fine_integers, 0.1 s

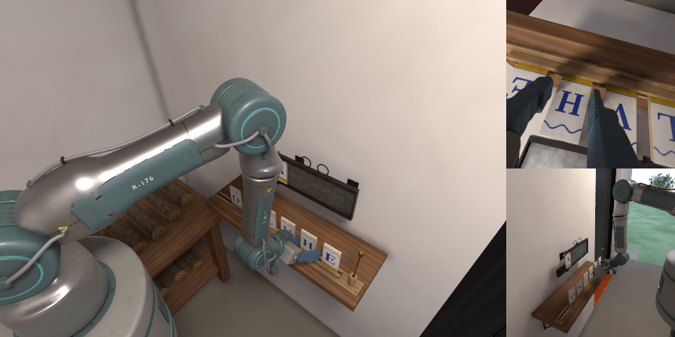R 594 -71 58, 76 5 -65, -6 100 0, 60. Camera 162 -441 840, 46 62 -64, 76 -64 -7
59396,-7082,5762,-678,22739,347,6006

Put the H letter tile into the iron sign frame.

59404,-7079,5745,-650,22674,404,4206
